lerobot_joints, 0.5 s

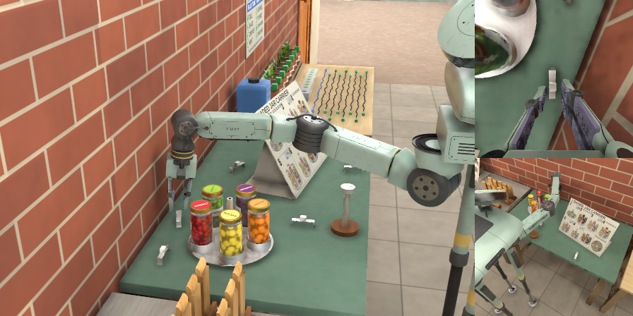R joints 26 100 -88 52 -85 91 -81, 923 15 62, 11 4 -99, 95 29 12, 27. Torso joints 617. Base. Camera 423 1407 848, 21 -89 -40, -98 -22 -1
{"j1.pos": 25.6, "j2.pos": 99.5, "j3.pos": -88.1, "j4.pos": 51.6, "j5.pos": -84.7, "j6.pos": 90.8, "j7.pos": -80.6, "grip.pos": 22, "t1.pos": 616.7, "forward.pos": 0.0, "left.pos": 0.0, "turn_left.pos": 0.0}

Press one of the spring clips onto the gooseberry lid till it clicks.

{"j1.pos": 26.5, "j2.pos": 97.8, "j3.pos": -88.9, "j4.pos": 53.5, "j5.pos": -85.4, "j6.pos": 88.9, "j7.pos": -79.8, "grip.pos": 22, "t1.pos": 616.7, "forward.pos": 0.0, "left.pos": -0.1, "turn_left.pos": 0.0}
